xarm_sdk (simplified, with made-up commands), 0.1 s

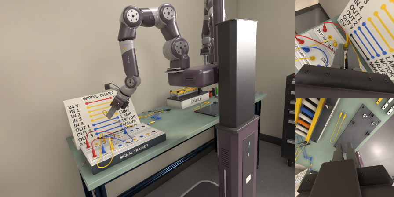R 299 -399 1179, 1 0 -100, -70 -71 0, 13. L 242 516 1004, 52 44 -73, 72 -69 10, 11. Base. Camera -532 777 1240, 82 -54 -22, -57 -82 -12
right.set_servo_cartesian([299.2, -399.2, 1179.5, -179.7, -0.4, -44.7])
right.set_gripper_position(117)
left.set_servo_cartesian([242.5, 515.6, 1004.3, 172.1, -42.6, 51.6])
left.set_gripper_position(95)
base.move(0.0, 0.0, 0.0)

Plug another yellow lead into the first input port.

right.set_servo_cartesian([299.5, -398.4, 1179.5, -179.8, -0.4, -44.7])
left.set_servo_cartesian([213.2, 542.3, 1004.5, 177.7, -44.5, 43.7])
left.set_gripper_position(3)
base.move(0.2, 0.0, 0.0)
